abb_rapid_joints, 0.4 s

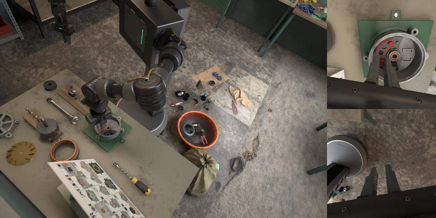R joints 114 48 -123 128 -69 4 -50, 417 -322 122, 0 0 -100, 60 -80 0, 18. L joints 109 39 -125 109 -63 7 -108, 500 309 90, 0 -1 -100, -100 -10 0, 11. Torso joints 726. Base. Camera 646 783 973, -45 -37 -81, -80 58 18
T_ROB_R: MoveAbsJ [114.4,47.8,-122.9,128.3,-69.0,4.0,-50.0], vmax, fine, tool0;
T_ROB_R: g_MoveTo 17.5;
T_ROB_L: MoveAbsJ [108.8,39.3,-125.3,108.5,-63.4,6.6,-108.2], vmax, fine, tool0;
T_ROB_L: g_MoveTo 10.6;
Set_torso [725.9];
Set_base [0.0,0.0,0.0];

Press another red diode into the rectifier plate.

T_ROB_R: MoveAbsJ [114.4,47.8,-122.9,128.3,-69.0,3.9,-50.0], vmax, fine, tool0;
T_ROB_L: MoveAbsJ [105.7,39.5,-125.9,107.1,-61.5,4.4,-110.3], vmax, fine, tool0;
T_ROB_L: g_MoveTo 0.0;
